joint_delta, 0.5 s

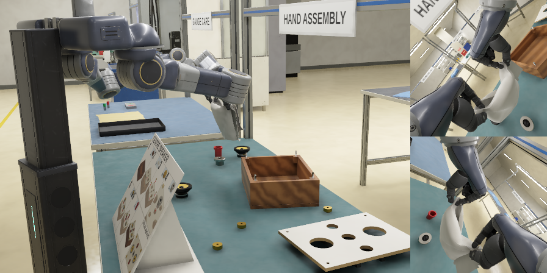R joints 3 77 -76 69 32 -66 44, 642 74 1094, 27 -6 -96, 90 38 23, 4, tips 14 21 124, 19 36 120, 7 45 63, -10 43 56, -22 42 51. L joints 41 70 -63 69 79 -58 -35, 667 187 1095, 27 -6 -96, -64 73 -22, 4, tips 14 -24 124, 19 -41 122, 6 -45 63, -11 -43 56, -22 -42 51. Torso joints 671. Base. Camera -551 -1292 1412, 60 77 -24, 78 -62 -4

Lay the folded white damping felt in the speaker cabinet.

R509498501505502503497496t502517496i502493496m500499501r500500500l500500500 L493503498499496502507496t503482495i503513493m500500500r500500500l501501501 B502480449
